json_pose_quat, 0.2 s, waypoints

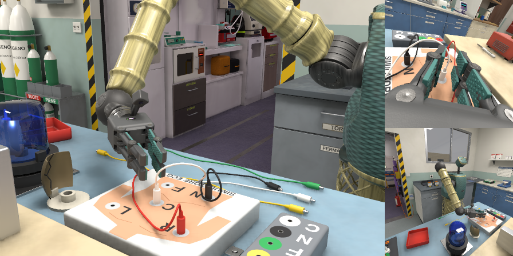R 799 -319 107, 48 86 -19, 87 -49 0, 22. Base. Camera 1273 105 360, -78 -55 -29, -58 82 0
{"arm": {"position": [0.799, -0.319, 0.107], "rotation": [0.321, -0.664, -0.390, -0.551], "gripper": 0.022}, "base": [0.000, 0.000, 0.000]}

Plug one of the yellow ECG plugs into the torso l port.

{"arm": {"position": [0.785, -0.340, 0.132], "rotation": [0.299, -0.697, -0.427, -0.492]}}
